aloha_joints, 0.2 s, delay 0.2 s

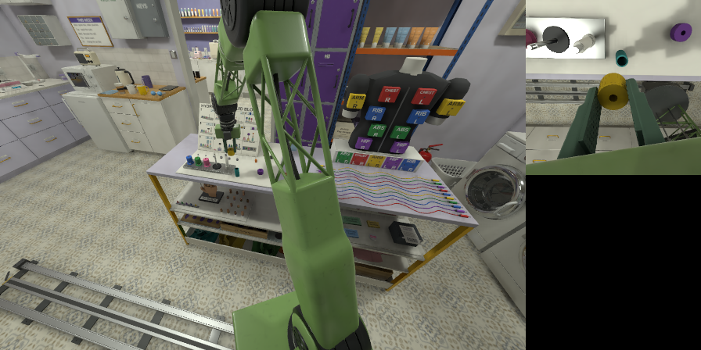R joints -10 28 104 0 48 22, 792 123 1016, 0 0 -100, -22 -98 0, 32. Torso joints 564. Base. Head -16 40. Camera 22 172 1495, 74 -21 -64, -27 -96 0
[-0.168, 0.493, 1.807, -0.002, 0.841, 0.393, 0.30, 0.564, 0.000, 0.000, 0.000, -0.273, 0.697]

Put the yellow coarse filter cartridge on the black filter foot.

[-0.228, 0.583, 1.630, 0.002, 0.920, 0.135, 0.28, 0.564, 0.000, 0.000, 0.000, -0.274, 0.697]
